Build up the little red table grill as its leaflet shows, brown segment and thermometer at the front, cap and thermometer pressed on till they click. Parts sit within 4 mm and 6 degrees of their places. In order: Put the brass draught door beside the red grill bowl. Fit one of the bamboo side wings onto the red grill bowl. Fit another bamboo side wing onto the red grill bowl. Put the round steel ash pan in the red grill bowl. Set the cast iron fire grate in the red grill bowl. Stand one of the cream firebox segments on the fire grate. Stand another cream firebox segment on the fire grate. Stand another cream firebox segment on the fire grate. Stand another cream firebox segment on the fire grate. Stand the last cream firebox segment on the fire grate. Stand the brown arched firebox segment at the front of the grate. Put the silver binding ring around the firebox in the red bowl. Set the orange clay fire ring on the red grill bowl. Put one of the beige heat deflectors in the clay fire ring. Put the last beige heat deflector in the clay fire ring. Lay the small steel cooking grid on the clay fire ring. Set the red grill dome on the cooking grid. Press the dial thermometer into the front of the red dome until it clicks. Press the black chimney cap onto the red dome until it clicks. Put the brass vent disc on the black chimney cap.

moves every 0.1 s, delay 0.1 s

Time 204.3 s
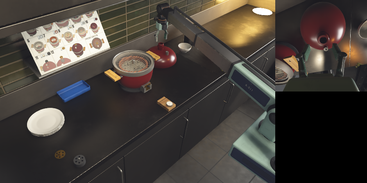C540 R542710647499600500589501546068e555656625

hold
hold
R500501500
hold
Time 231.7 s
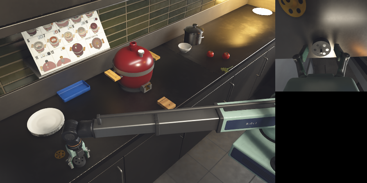C540 R429751413500600499575500567063e454693415

R500500500500500500460
R500500500500500501490
R500500500500500500490
R500500500500500500490
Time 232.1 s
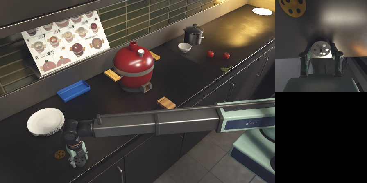C540 R429751413500600500575500567056e454693415

hold
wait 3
R500493500
R501485501
R504472508
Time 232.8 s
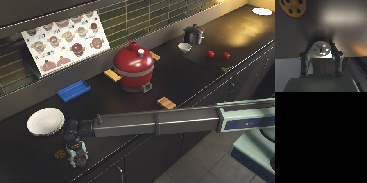C540 R429751413500600500575500567056e454692415

R507462518
R513457533
R518457545
R522460554
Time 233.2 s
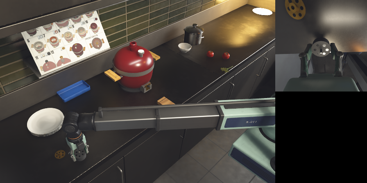C540 R432739420500600500575500567056e457680423

R524463558
R524466560
R525467561
R525469561500499500500
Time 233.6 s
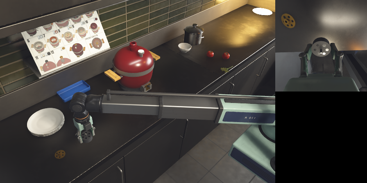C540 R439727439500600499575501567056e465670440

R525468561
R525469561
R525468561
R525468561
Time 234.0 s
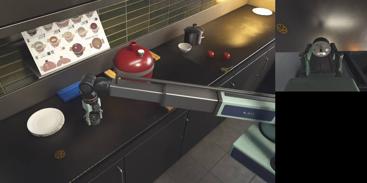C540 R446718456500600499574501567056e471663453

R525468561
R525467561
R525467561501499500500
R525466561
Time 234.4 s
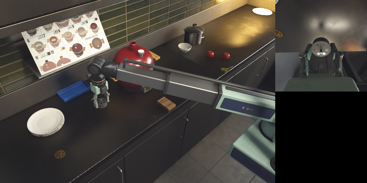C540 R455706478500600499574501567056e480652475

R525466560
R524466560
R524465560
R524465560
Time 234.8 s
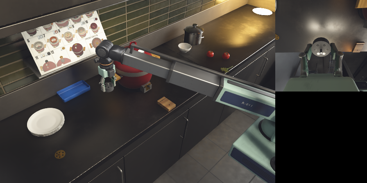C540 R462697496499600500573501568056e485645488

R524466560
R525467561
R525468561
R525469562
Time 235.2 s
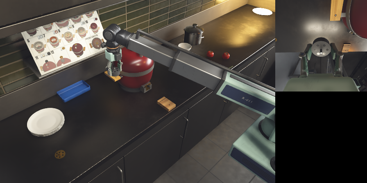C540 R469686515500600499573501568056e492635506

R526470562500499500500
R526473563
R526475564
R527477564
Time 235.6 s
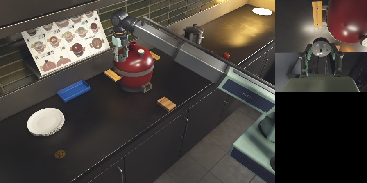C540 R478675538499600499573501569056e500624528

R527480565
R527483565
R527486564
R524492556
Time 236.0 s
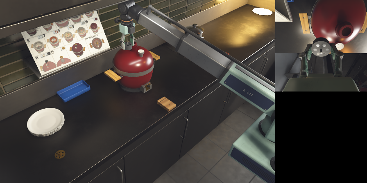C540 R486670556499600499573501569056e506620543

R519498545
R512507528
R506513514501499499500
R503513506
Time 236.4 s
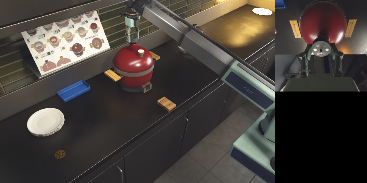C540 R493669573499600499573501569056e511620558

R501510502
R500505501500500500500
hold
hold
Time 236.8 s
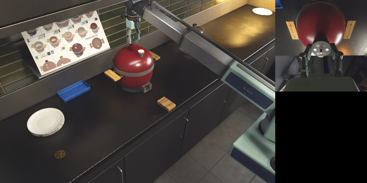C540 R493672574500600500572500569056e511622558

hold
R499500499
R499501499
R499503499
R499505499
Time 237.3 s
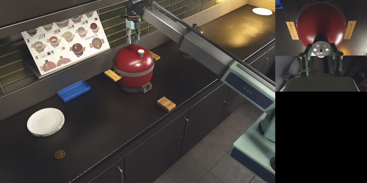C540 R493673574500600500572500569056e511622558

R499506500
R500506500
R500506500
R501506500
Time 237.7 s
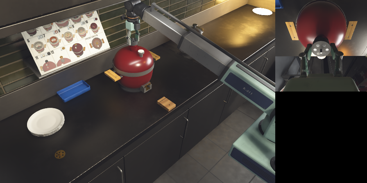C540 R492675574500600500572500569056e511624558

R500506500
R500506500
R500506500
R500506500
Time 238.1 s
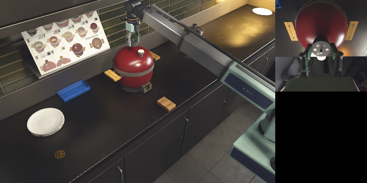C540 R492677574500600500572500569056e511626558

R500506500
R500506500
R500506500
R500508500
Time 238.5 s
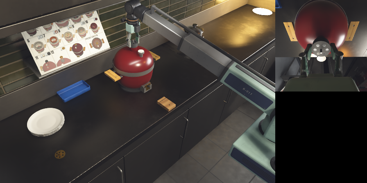C540 R493678574500600500572500569056e511628558

R500510500
R500512500
R500513500
hold
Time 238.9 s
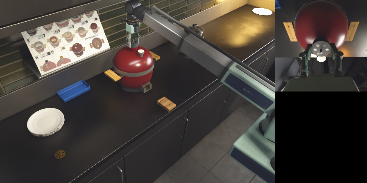C540 R493679574499600500572500569056e511628558

R499501501
hold
R499501500
hold
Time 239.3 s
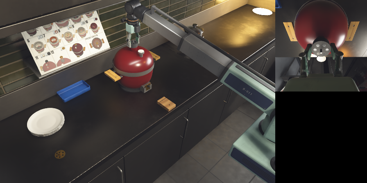C540 R493679574500600500572500569056e511628558

hold
hold
R500500500
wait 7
R500500500500500500514
hold
hold
hold
hold
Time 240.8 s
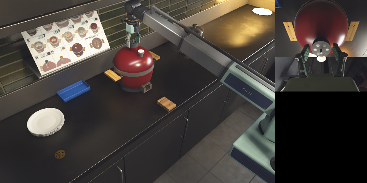C540 R493679574500600500572500569070e511628558

R500496500
R500491500
R500481500
R500471499
R497469494
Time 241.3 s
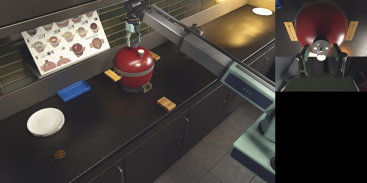C540 R492675574500600500572500569070e511624558

R492473485
R484485471
R476494457
R471503445500501500500
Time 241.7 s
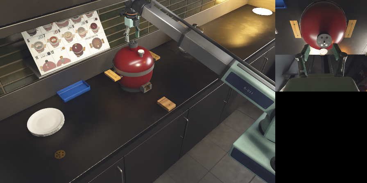C540 R489667568500600500572500569070e507618552

R468509440
R466514439
R465518440
R465521441
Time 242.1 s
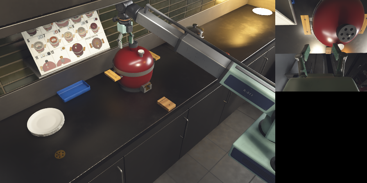C540 R481669552500600500573500568070e500620538

R465523441
R465525442
R465527443
R465528444
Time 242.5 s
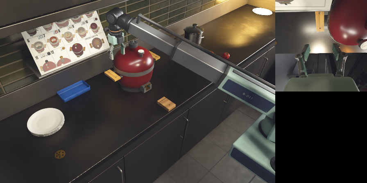C540 R468678530500600500573500568070e488628517

R464529445500501500468
R464531445
R464531445
R465532445
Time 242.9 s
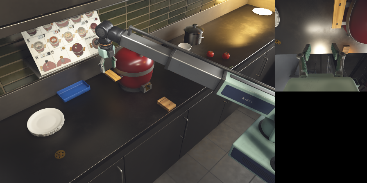C540 R456687512500600500574499568043e478637501

R465532446
R465531446
R464531446
R465530445
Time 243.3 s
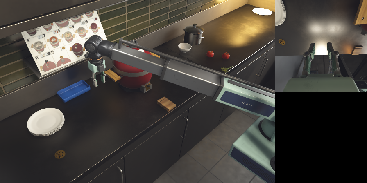C540 R447696497500600500574499568038e470644489

R465530445
R465530444
R465530444
R465530444
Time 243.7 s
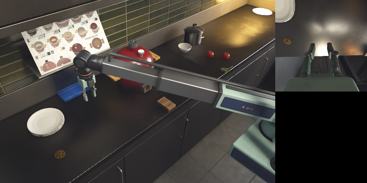C540 R435706479501600500574499568038e459652473

R465530444499501501500
R465528444
R465528444
R465529444500500500500
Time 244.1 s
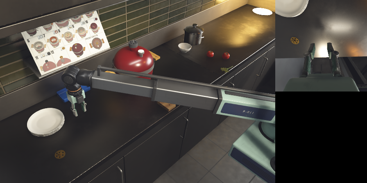C540 R424716461500600500574500567038e449661457

R464529444
R464530445
R465532446
R468534449
